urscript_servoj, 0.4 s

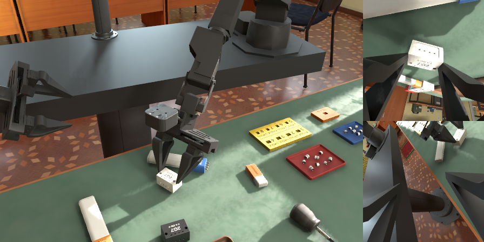R joints 26 15 130 86 54 73, 315 -162 161, -10 85 -52, 88 -17 -44, 66. L joints 49 46 83 14 22 -21, 434 12 38, 25 -43 -87, 86 51 0, 44. Camera 921 -140 514, -78 29 -56, 35 94 -1
servoj([0.4576, 0.2676, 2.2715, 1.4972, 0.9404, 1.2670]) # right
rq_move(0) # right
servoj([0.8543, 0.8112, 1.4404, 0.2357, 0.3890, -0.3725]) # left
rq_move(84) # left

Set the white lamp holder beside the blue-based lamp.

servoj([0.9183, 0.8863, 1.3143, 0.2914, 0.4592, -0.4819]) # left
rq_move(103) # left
